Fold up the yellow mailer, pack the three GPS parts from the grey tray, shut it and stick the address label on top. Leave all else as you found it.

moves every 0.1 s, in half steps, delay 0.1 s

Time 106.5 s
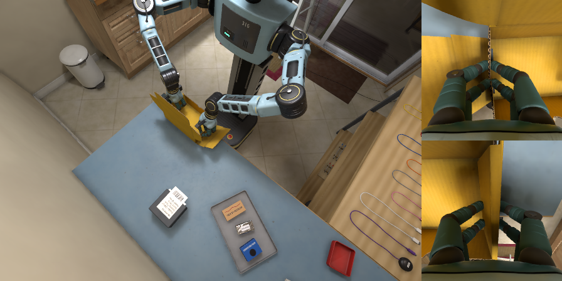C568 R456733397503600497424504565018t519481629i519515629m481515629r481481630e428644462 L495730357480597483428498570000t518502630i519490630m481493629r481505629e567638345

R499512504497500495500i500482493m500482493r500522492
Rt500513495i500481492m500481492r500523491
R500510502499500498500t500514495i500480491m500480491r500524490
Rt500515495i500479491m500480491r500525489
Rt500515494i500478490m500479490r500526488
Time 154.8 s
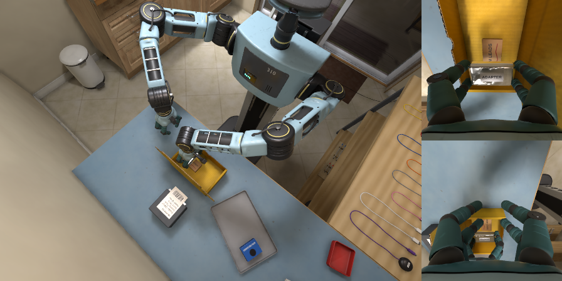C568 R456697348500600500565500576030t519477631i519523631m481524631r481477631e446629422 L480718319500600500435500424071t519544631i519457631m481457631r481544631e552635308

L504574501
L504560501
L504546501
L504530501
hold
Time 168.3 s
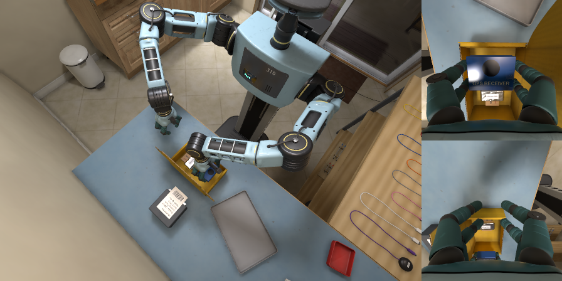C568 R456698348500600500565500576030t519477631i519523631m481524631r481477631e446629422 L499711303519597484435500424069t519541631i519456631m481456631r481542631e562634299

hold
hold
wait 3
L504498499
hold
hold
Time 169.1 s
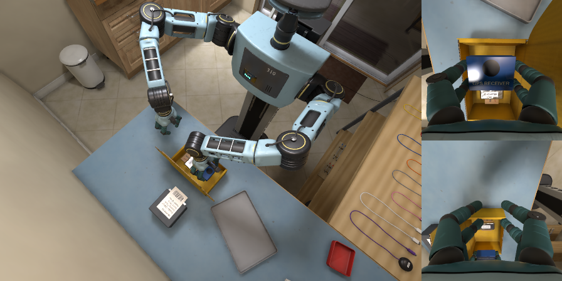C568 R456698348500600500565500576030t519477631i519523631m481524631r481477631e446629422 L498711303518597484435500424069t519541631i519456631m481456631r481542631e561634300

hold
hold
L504518499
L504542499
L504572499
L504592499
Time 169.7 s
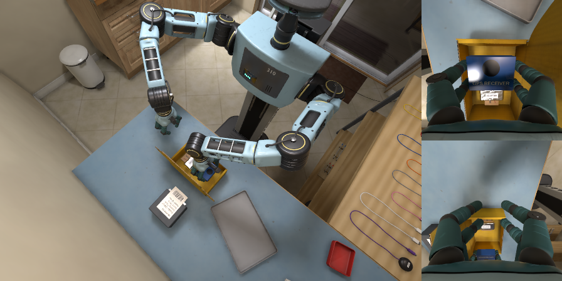C568 R456697348500600500565500576030t519477631i519523631m481524631r481477631e446629422 L499713303518597484435500424069t519541631i519456631m481456631r481542631e561635300

L504598499
L504592499
L504576501
L504560501
L504536501
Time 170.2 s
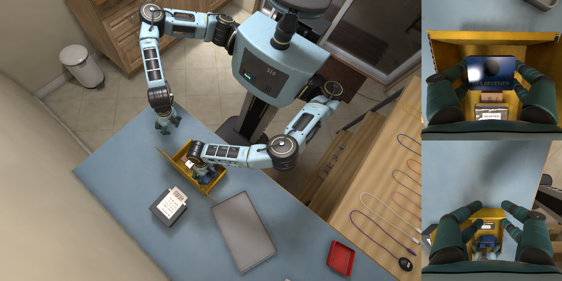C568 R456698347500600500565500576030t519477631i519523631m481524631r481477631e446629422 L499731302519597484435500424069t519541631i519456631m481456631r481542631e558645302

L504518501
hold
hold
hold
Lt500491500i500516499m500515499r500485499
Lt500500501i500500501m500501500r500501500
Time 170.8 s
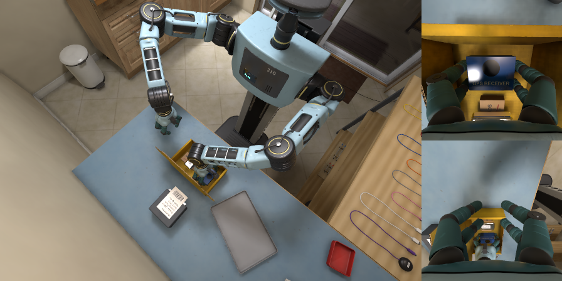C568 R456697348500600500565500576030t519477631i519523631m481524631r481477631e446629422 L499736302518597484435500424069t519541631i519456631m481457631r481542631e557648302

Lt500502500i500498500m500498500r500502500
Lt500504500i500496500m500496500r500504500
Lt500510499i500490499m500490500r500510500
Lt500511500i500490500m500489500r500510500
Lt500507500i500495500m500489500r500510500
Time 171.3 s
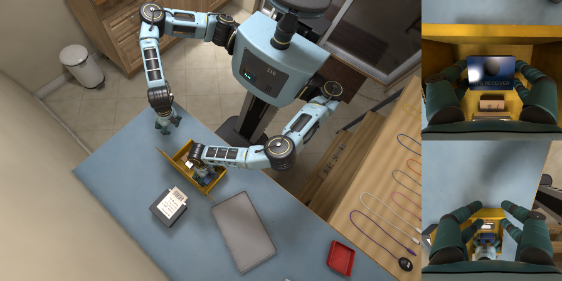C568 R456698348500600500565500576030t519477631i519523631m481524631r481477631e446629422 L499736302518597484435500424083t519549631i519450631m481452631r481548631e557648302

Lt500501500i500500501m500492500r500503500
Li500502500m500495500
L502500500r500498500
Lm500502500
Lm500504500r500498500
L502486500m500505500r500498500
L504462501m500505500
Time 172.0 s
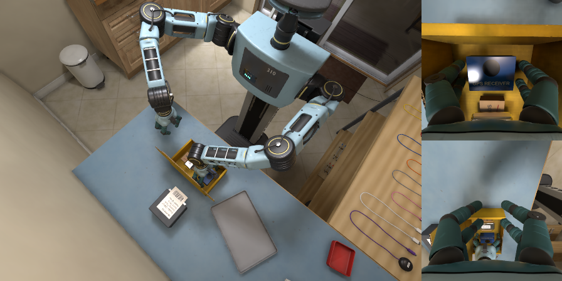C568 R456697348500600500565500576030t519477631i519523631m481524631r481477631e446629422 L499736302518597484435500424088t519552631i519448631m481443631r481553631e557648302

L502438500m500504500
L502424500
L502418500m500501500
L504418501
L504430501
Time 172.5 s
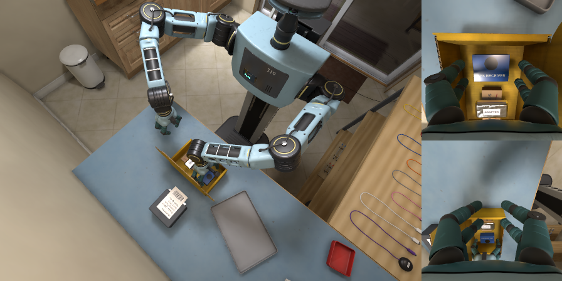C568 R456698348500600500565500576030t519477631i519523631m481524631r481477631e446629422 L499725302518597484435499424088t519552631i519448631m481448631r481552631e559642300

hold
hold
L502492500
hold
L502498500
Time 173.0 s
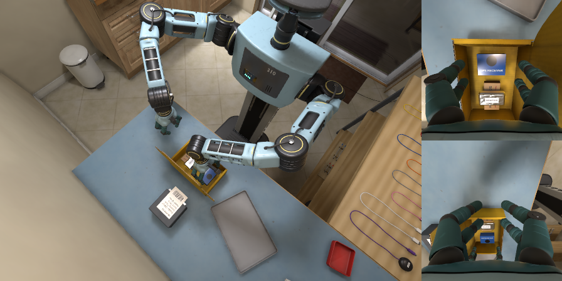C568 R456697347500600500565500576030t519477631i519523631m481524631r481477631e446629422 L499717302518597484435500424088t519552631i519448631m481448631r481552631e561637300

R504500501 L502500500
R504510501e501506496 L502510500e497508503
R502526500e501524496 L502528500e497526503
R502544500e501542496 L502544500e498544501
R502554500e501554496 L504554501e498556501
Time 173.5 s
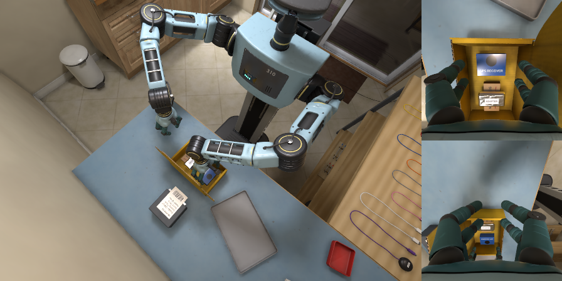C568 R456700348500600500565500576030t519477631i519523631m481524631r481477631e446629422 L499719302518597484435500424088t519552631i519448631m481448631r481552631e560638300

R502552500e501556496 L504552501e500556500
R502538500e501542496 L504538501
hold
R504506501
hold
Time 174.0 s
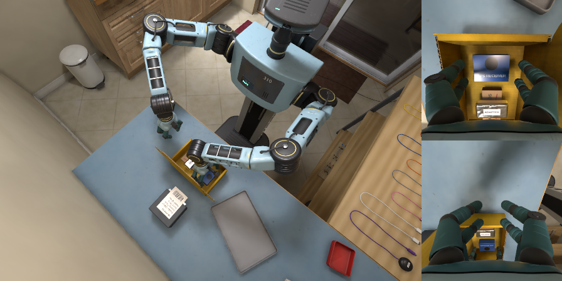C568 R456708347500600500565500576030t519477631i519523631m481524631r481477631e446638422 L499727302518597484435500424088t519552631i519448631m481448631r481552631e560647300

hold
hold
R502486500500480500500t500497500i500503500m500502500r500497500 L510478492502520499500t500493500i500506500m500507500r500493500
R502472500498456500500 L522454485504544499500t500487500i500512500m500513500r500487500
R502450500498424500500 L536418472509576498500t500487500i500512500m500513500r500487500
R504436501496400499500r500499500 L546394464511600497500t500487500i500512500m500513500r500487500
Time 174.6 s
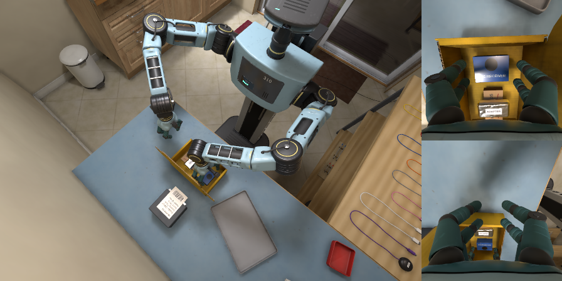C568 R456707347500600499559500581034t519475631i519525631m481525631r481475631e446638423 L500725301517597483429501430078t519546631i519452631m481453631r481547631e562646299

R504428501496384501500m500501500 L551378459513616497500t500488500i500512500m500512500r500488500
R502424500496378501500 L556372456514624495500t500488500i500512500m500512500r500488500
R500424498496374501500e503484503 L556368456514626495500t500495500i500512500m500510500r500494500
R499428496496374499500e505482495 L554370456514626495500t500495500i500505500m500505500r500495500
R497434487496374499500 L544382455514624495500i500505500m500504500r500496500
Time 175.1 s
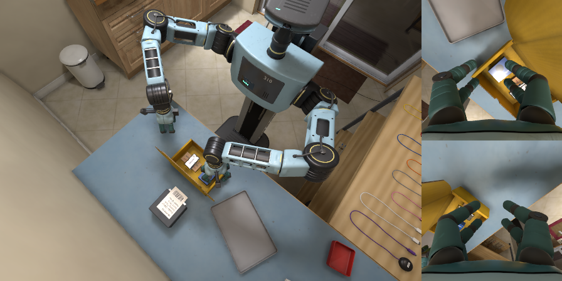C568 R456693347501600497488503599036t519474631i519526631m481526631r481474631e446636425 L509702294506598483400505497043t519528631i519469631m481470631r481530631e581635292

R496442476496374499500 L530400454514624495500t500494499i500507498m500507498r500492498
R490454458496374499500 L508426452514626495500t500499500i500502500m500502500r500498500
R486468441496374499500 L488450450514626495500r500499500e496504499
R480482421496374499500 L471472450514626495500
R477492408496374501500 L459486449512626495500
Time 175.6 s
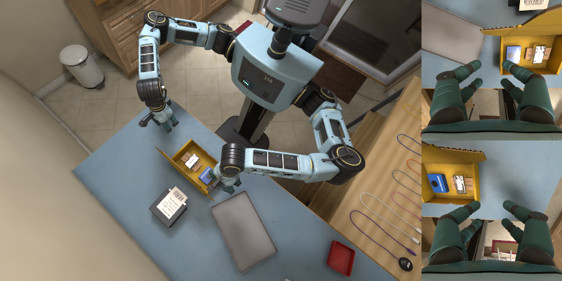C568 R455682342505600498417505555036t519474631i519526631m481526631r481474631e447635419 L513683285497600492433504574034t519525631i519475631m481475631r481525630e592633290

R475500399494374501500 L453494449511626497500
R476502397494378501500 L450498453513622497500
R479504410494392501500 L454500460511608498500
R483502428496412501500 L462502468509588498500
R490502456496442501500 L476502482504558499500
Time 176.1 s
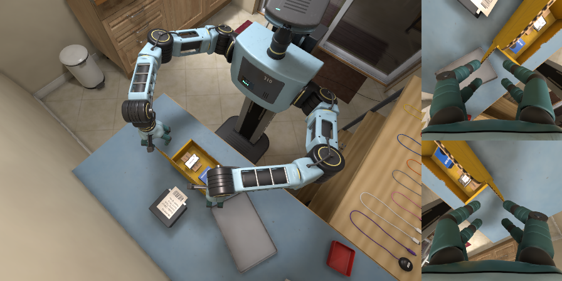C568 R450682322507600500403507475036t519474631i519526631m481526631r481474631e454637398 L504682275498600504510496599036t519526631i519474631m481474631r481526631e579636292

R497500479
hold
hold
hold
hold
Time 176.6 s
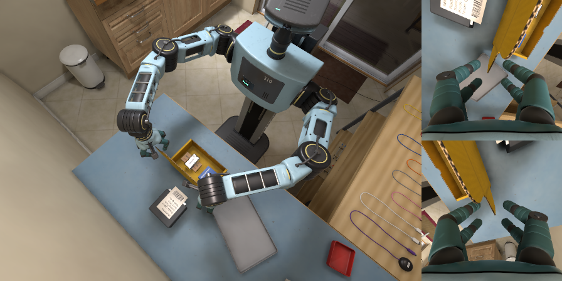C568 R448682317507600500413507451036t519474631i519526631m481526631r481474631e458638391 L501682272500600507535494594036t519526631i519474631m481474631r481526631e573637294

hold
R501514502t500501500m500499500 L501514502500500502500i500501500
R503530505t500505499i500492498m500491498r500508498 L501530504t500495499i500509498m500508498r500492498
R502546507t500503500i500497500m500497500r500503500 L503544505t500497500i500503500m500503500r500497500
R502550509t500507498i500489498m500488497r500511497 L503550505t500493498i500511497m500511497r500490497
R504552509500500502500t500500501i500501501m500501501r500499501 L501552504t500501501i500500501m500499501r500501501
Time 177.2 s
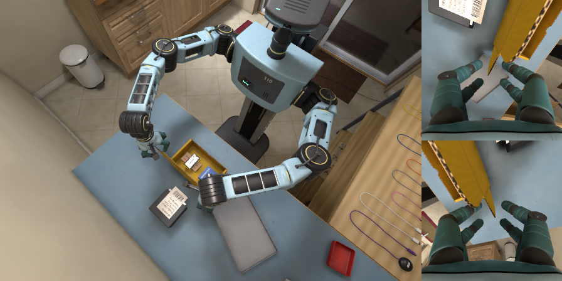C568 R448685317507600500413506451029t519477631i519522630m481521631r481478630e457640392 L501686272499600506535494594028t519523630i519478630m481478630r481522630e574639293

R504548509e492514508 L503550505t500501501i500498501
R504536507m500505501 L501534504
Rt500499500
L501506502
Li500499500
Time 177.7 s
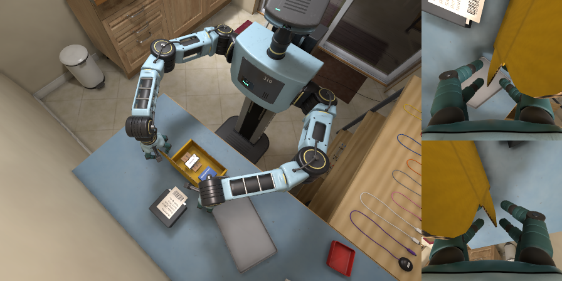C568 R449694318506600500413505451029t519477631i519523631m481522631r481477631e455642394 L501694273499600506535494594029t519523631i519478631m481478631r481522631e575643292

hold
hold
Rt500505500i500495500m500495500r500505500 L503498505t500494500i500506500m500505500r500496500
R503498505 L505498505
R507498506t500505500r500505500 L506498508t500494500m500505500r500496500
R508498508t500505500i500495500m500495500r500505500 L506498508t500494500i500506500m500505500r500496500
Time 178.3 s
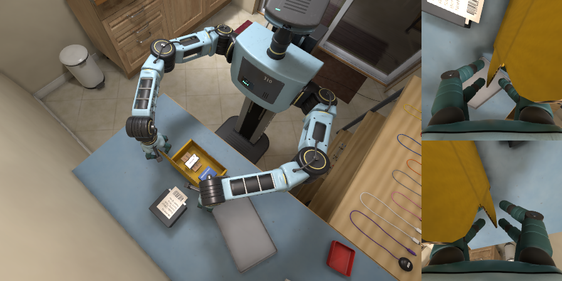C568 R449694318506600500413505451022t519481631i519519631m481519631r481481631e455642394 L501695273499600506535494594021t519518631i519481631m481481631r481520631e575643292

R508498508t500505500i500495500m500495500r500505500 L506498510t500494500i500506500m500505500r500496500
R508498508t500505500m500495500r500505500 L506498510t500494500i500506500m500505500r500496500
R508498508t500505500i500495500m500499500r500505500 L506498510t500500499i500506500m500501500r500496501
R508498508t500505500i500495500m500501500r500505500 L506498510i500506499r500496500
R508498508t500501500r500505500 L506498510i500506499m500499499r500495500
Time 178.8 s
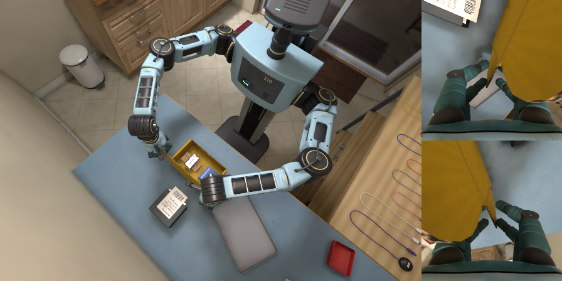C568 R450694319506600500413505451010t519487631i519513631m481516631r481487631e455642396 L502694274499600506535494594008t519513631i519489631m481484632r481515631e577643291

R508498508500504500500t500499500i500495500r500505500 L506498510500498500500i500505500r500494500
R512498509500524500500i500495500r500505500 L507498514498478500500i500504500r500495500e506490499
R518498509500548502500i500495500r500505500 L505498520496454499500t500501500r500495500
R524498510499566504500i500495500 L506498524496434499500i500502500r500495500
R527498509499576504500t500512495i500486493m500482493r500515492 L506498526496424501500t500491497i500514493m500516494r500486493
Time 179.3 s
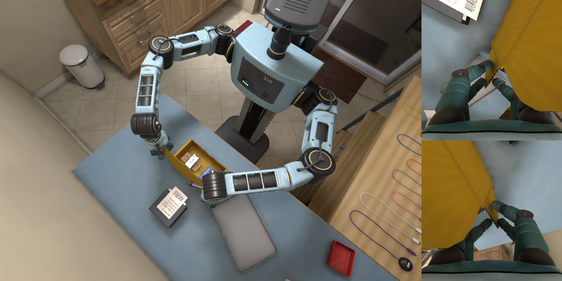C568 R452694320505600499407505464004t518486632i519507631m481519632r481494631e454641397 L503694277499600505522496597004t519515631i519495631m481482631r481508631e578641291

R527498509499578506500t500522488i500473481m500466481r500528480 L505498528496422501500t500482492i500524485m500528487r500477485
R529500507497580505500t500530482i500465469m500455469r500535469 L503500530495422503500t500479490i500527480m500534482r500474481
R530500505497580505500t500527483m500460472r500530473 L503500532495422503500t500478488i500529477m500532481r500476481
R532500504495578505500r500529474 L500500533493420504500t500477487i500532473m500535477r500473478
R533500502493578504500t501525485 L498500534492422506500t500475485i500535469m500537474r500471475
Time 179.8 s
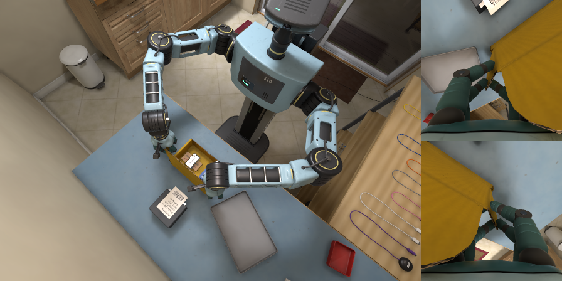C568 R457694322500600496401501517000t518491629i519504629m481514630r481501627e452640400 L504694281496600500469499595000t518511629i519498629m481486630r481500628e582639290

R535500500490578506500i500466471 L493502535494422507500t500476486
R535500498488578505500 L491502535494422509500i500535470
R536502496486574505500e507480496 L489502536493426513500
R537504499484554506500t500522486i500464470r500530474e504482501 L493504537490444516500
R537506501481534510500 L497506538487466518500
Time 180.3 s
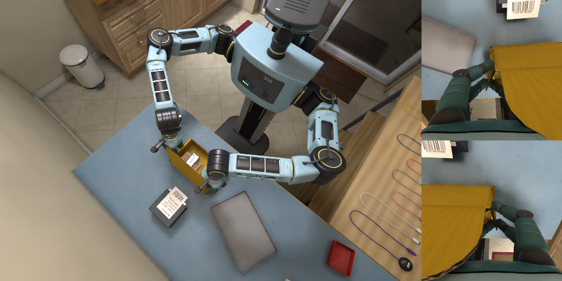C568 R462695322492599492424499565000t519494629i519506630m481513630r481501627e452637402 L503695287494599491425501566000t518509629i519497630m481487630r481500627e583637290

R538508505479518511500t499520488i500462469 L499508537485482519500t501480488i500537468
R537510507478508513500 L499510537486490517500e512486501
Rt500519487 L497508530490494514500t501481487e506490501
R522506501491498504500 L492506523
hold
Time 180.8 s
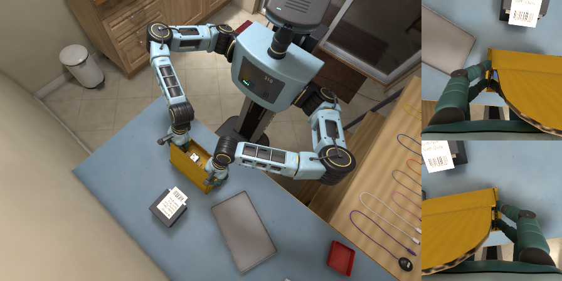C568 R466696323482597482434502575000t519499627i519511631m481513630r481501628e452634405 L504696291484597479417498556000t518506628i519494631m481488629r481500627e587635290

hold
R514502495
R514502495500496498500
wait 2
R518512509489494510500 L499512520490502508500
R528522521479494520500 L509522529479502518500
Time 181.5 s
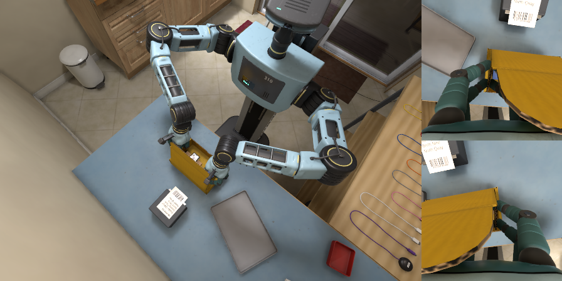C568 R467696323482596481434502576000t519499627i519512631m481513630r481501628e451634405 L504696291483596479417498555000t518505628i519493631m481488629r481500627e588634290

R536532531468492529500 L520532538469504525500
R535538533466492531500 L523536539466504529500
R533542533465492533500 L522542536464504530500
R529544532465492533500 L523546532464504530500
R526548529465492533500 L522548530464504528500
